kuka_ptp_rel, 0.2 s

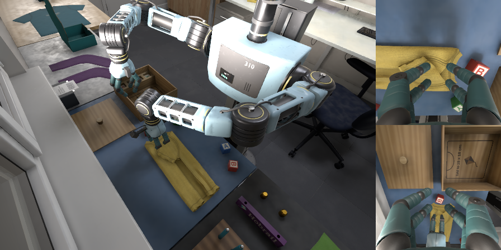R joints 118 74 -105 117 -78 97 49, 407 -310 192, 0 0 -100, -99 11 0, 25, tips 18 -20 131, 19 21 131, -19 20 131, -19 -20 131. L joints 92 -8 -101 67 -81 82 -24, 434 -114 62, -5 1 -100, -15 -99 0, 29, tips 18 22 131, 19 -22 131, -19 -22 131, -19 22 131. Torso joints 598. Base. Camera 690 259 716, -48 -41 -78, -69 73 4

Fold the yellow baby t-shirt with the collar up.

R: PTP_REL {A1 0.00, A2 -0.05, A3 0.00, A4 -0.02, A5 0.01, A6 0.00, A7 0.02}
R: GRIP(24.3)
L: PTP_REL {A1 0.53, A2 -0.16, A3 -0.33, A4 2.99, A5 -1.26, A6 -1.28, A7 3.29}
L: GRIP(28.6)
